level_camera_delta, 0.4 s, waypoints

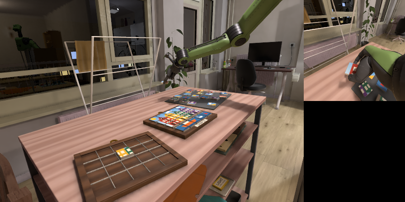R 78 198 1108, -52 85 12, 20 -2 98, 25, tips 15 19 124, 15 74 125, 6 45 63, -10 43 56. Base. Camera 335, -1 29 96, 100 5 0

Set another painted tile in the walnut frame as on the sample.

R485492496492521496485t501511498i501490498m500500500r500500500 B500500500
